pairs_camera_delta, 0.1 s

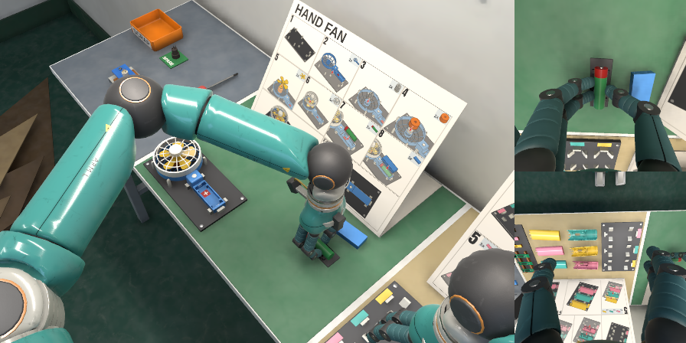R 203 242 561, 5 62 79, -65 -58 49, 126, tips 0 -75 146, 12 74 147, -12 74 147. L 119 135 894, 5 61 79, 78 -52 35, 13, tips 0 15 145, 12 -15 146, -12 -15 147. Base. Camera 814, -5 -62 -79

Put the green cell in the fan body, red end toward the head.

R: position x=+0 y=+0 z=+0 | L: position x=-2 y=-3 z=-2 grip=-13 thumb thumb_x=+0 thumb_y=-9 thumb_z=-3 index index_x=+0 index_y=+6 index_z=-2 middle middle_x=+0 middle_y=+7 middle_z=-2 | base forward=+0 left=+0 turn_left=+0.0
